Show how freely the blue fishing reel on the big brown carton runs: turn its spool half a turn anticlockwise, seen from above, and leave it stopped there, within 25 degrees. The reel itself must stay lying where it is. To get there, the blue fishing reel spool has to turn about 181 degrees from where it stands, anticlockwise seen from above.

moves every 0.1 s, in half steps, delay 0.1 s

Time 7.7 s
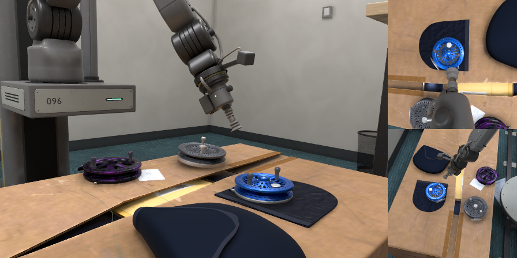C509 R519521408545585473449500414040e447408432

R488494508
hold
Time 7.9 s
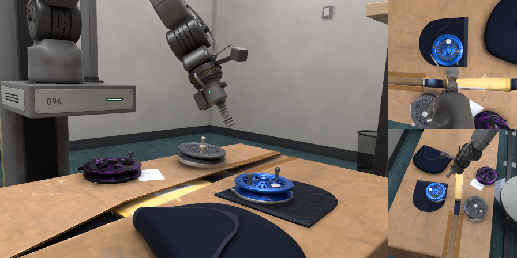C509 R517520409545585473449500414040e445407432

hold
hold
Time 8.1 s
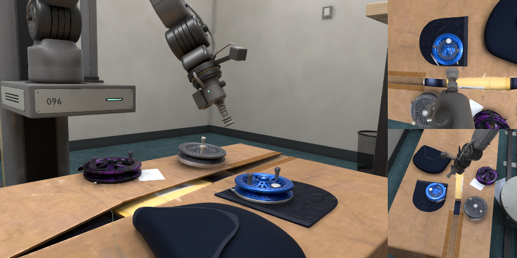C509 R517520409545585473449500414040e445407433

hold
hold
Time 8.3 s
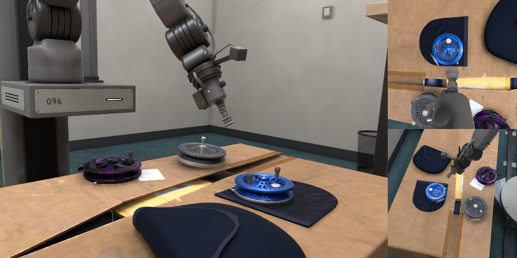C509 R517520409545585473449500414040e446407433

hold
hold
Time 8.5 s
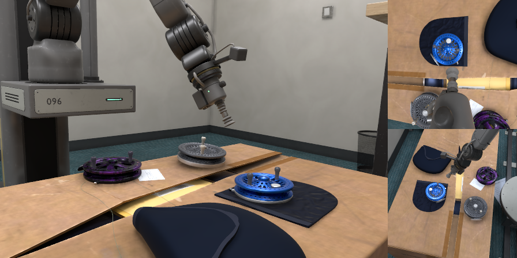C509 R517520409545585473449500414040e446407433

hold
hold
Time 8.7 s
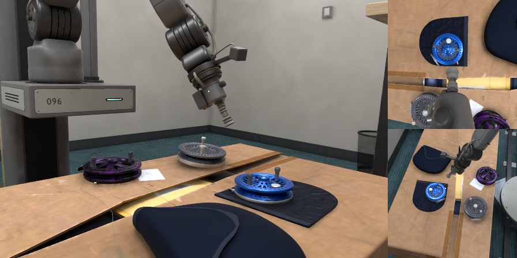C509 R517520409545585473449500414040e446407433

done
